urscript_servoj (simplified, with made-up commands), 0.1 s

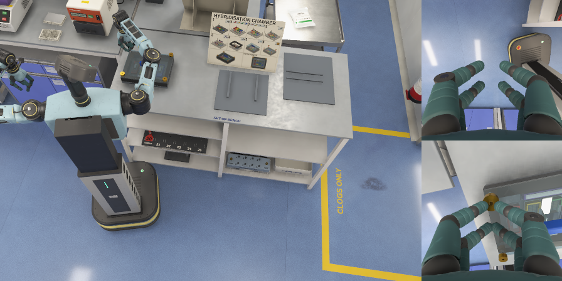R joints 84 19 -72 55 -104 100 -31, 605 -155 109, 0 0 -100, -43 -90 0, 8, tips 19 -13 130, 19 11 130, -19 6 128, -19 -6 128. L joints 115 95 -97 128 -81 105 -71, 337 371 160, 0 0 -100, -26 -97 0, 21, tips 19 19 131, 19 -19 131, -19 -19 131, -19 18 131. Torso joints 662. Base. Camera -905 -412 1660, 48 -8 -88, -12 -99 3
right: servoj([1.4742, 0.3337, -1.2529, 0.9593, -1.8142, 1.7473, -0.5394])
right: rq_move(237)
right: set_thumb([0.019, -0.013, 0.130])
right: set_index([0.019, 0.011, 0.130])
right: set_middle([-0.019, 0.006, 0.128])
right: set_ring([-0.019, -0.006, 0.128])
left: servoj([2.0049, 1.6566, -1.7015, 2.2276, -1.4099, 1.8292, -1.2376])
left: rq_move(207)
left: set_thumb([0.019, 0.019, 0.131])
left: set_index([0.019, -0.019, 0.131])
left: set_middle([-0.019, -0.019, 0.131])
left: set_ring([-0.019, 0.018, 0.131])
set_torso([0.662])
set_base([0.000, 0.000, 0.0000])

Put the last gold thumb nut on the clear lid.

right: servoj([1.4722, 0.3409, -1.2525, 0.9657, -1.8139, 1.7466, -0.5400])
right: rq_move(255)
right: set_thumb([0.019, -0.005, 0.127])
right: set_index([0.019, -0.002, 0.124])
right: set_middle([-0.019, -0.002, 0.125])
right: set_ring([-0.019, 0.003, 0.124])
left: rq_move(206)
left: set_index([0.019, -0.019, 0.132])
left: set_ring([-0.019, 0.019, 0.131])
set_base([0.000, 0.000, 0.0001])
